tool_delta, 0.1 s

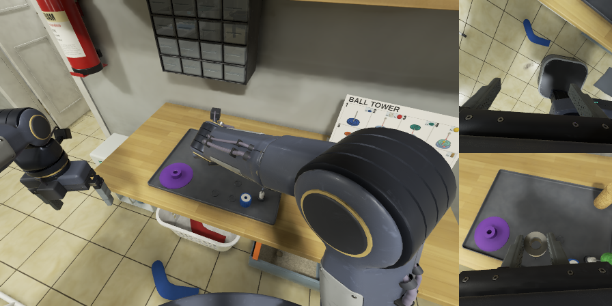R -44 470 471, -2 78 63, 100 0 2, 36. L -354 441 272, 0 100 0, 100 0 10, 110. Base. Head 0 45. Camera 691, 0 71 71, 100 0 0

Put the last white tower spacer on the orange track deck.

R505551477495497506491 L500500500500500500500 B500500500 E501500
